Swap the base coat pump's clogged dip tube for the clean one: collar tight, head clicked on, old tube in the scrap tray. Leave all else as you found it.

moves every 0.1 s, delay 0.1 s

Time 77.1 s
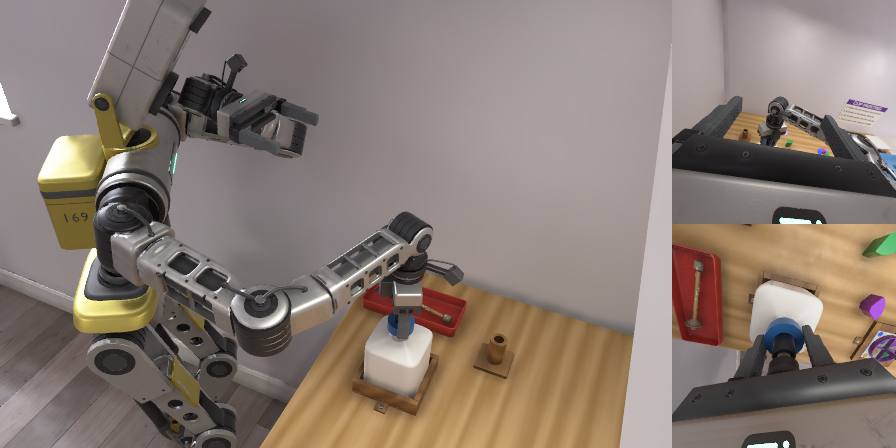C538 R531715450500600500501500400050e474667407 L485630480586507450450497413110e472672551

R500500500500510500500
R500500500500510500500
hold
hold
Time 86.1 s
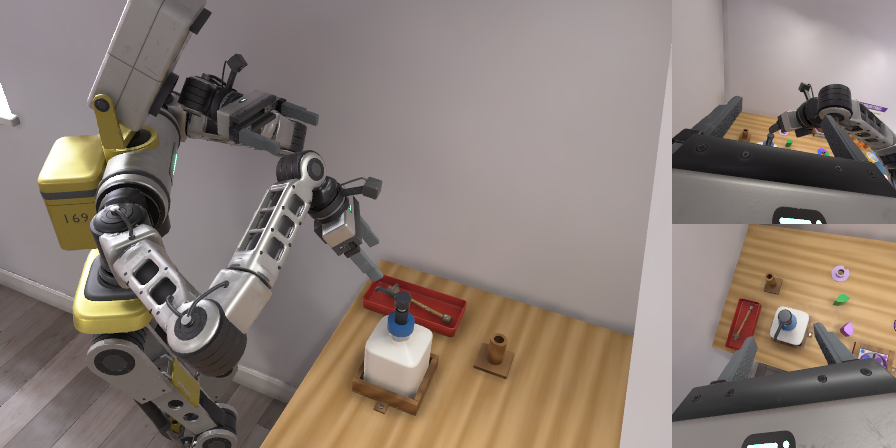C538 R518675450556583501503500400080e458656389 L485630480586507450450497413110e472672550

hold
hold
hold
hold
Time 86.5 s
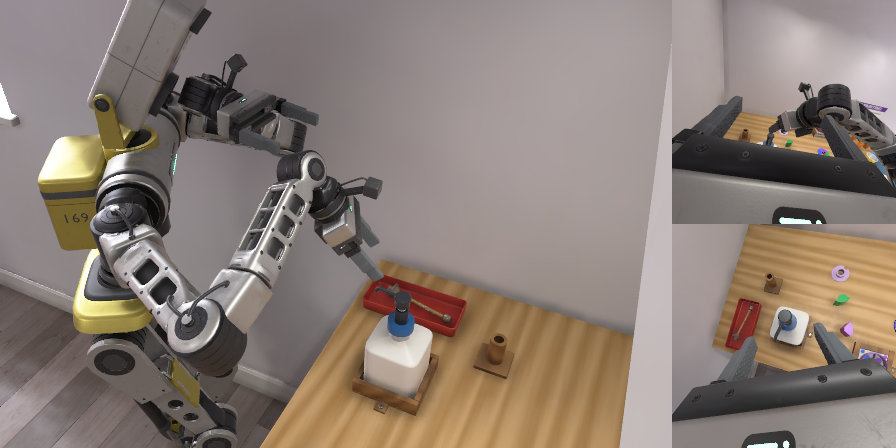C538 R518675450556583501503500400080e458656389 L485630480586507450450497413110e472672550

hold
hold
hold
hold
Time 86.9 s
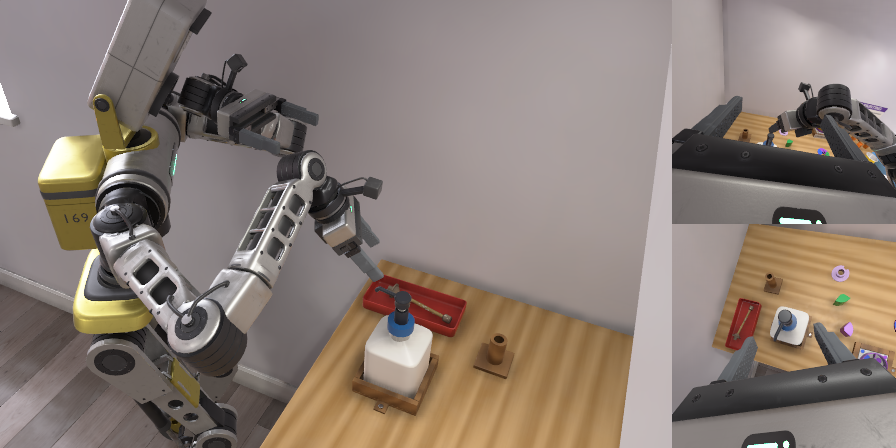C538 R518675450556583501503500400080e458656389 L485630480586507450450497413110e472672550

done
